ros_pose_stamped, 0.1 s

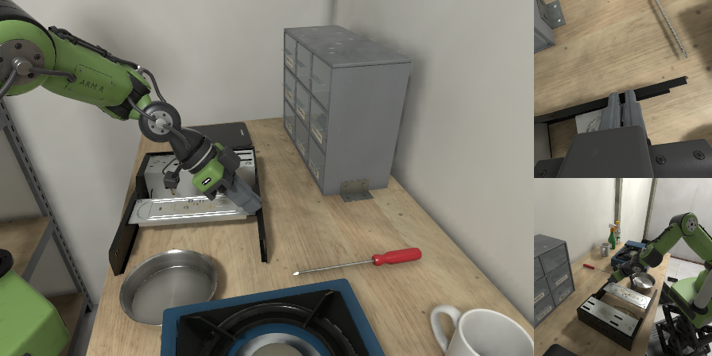R 231 509 938, 54 36 -76, 55 -83 0, 7. Camera 563 84 1335, -48 69 -54, 83 56 -2
pose: {position: {x: 0.2313, y: 0.5086, z: 0.9380}, orientation: {x: -0.899, y: -0.270, z: -0.331, w: 0.099}}
gripper: {position: 0.0073}

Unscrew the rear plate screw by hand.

pose: {position: {x: 0.2306, y: 0.5086, z: 0.9386}, orientation: {x: -0.874, y: -0.344, z: -0.321, w: 0.126}}
gripper: {position: 0.0004}
